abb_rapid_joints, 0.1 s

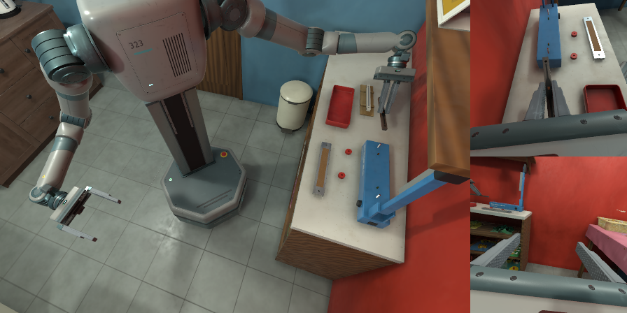R joints -36 18 39 104 -58 72 -95, 323 -401 78, 74 67 -7, 67 -74 0, 128. L joints -1 56 36 63 86 -94 101, 455 738 116, 51 -45 -73, -66 -75 0, 15. Torso joints 762. Base. Camera 773 -79 841, -50 21 -84, 47 88 -6
T_ROB_R: MoveAbsJ [-36.1,18.1,38.9,104.2,-57.7,72.3,-95.0], vmax, fine, tool0;
T_ROB_R: g_MoveTo 128.0;
T_ROB_L: MoveAbsJ [-0.6,55.9,36.5,62.7,85.8,-93.5,100.9], vmax, fine, tool0;
T_ROB_L: g_MoveTo 14.8;
Set_torso [761.5];
Set_base [0.0,0.0,0.0];

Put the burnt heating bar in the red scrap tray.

T_ROB_R: MoveAbsJ [-35.9,18.3,38.9,103.7,-57.6,72.5,-95.1], vmax, fine, tool0;
T_ROB_L: MoveAbsJ [-0.9,55.8,36.6,63.5,85.7,-93.5,101.5], vmax, fine, tool0;
T_ROB_L: g_MoveTo 0.0;
Set_base [-28.6,31.9,1.8];
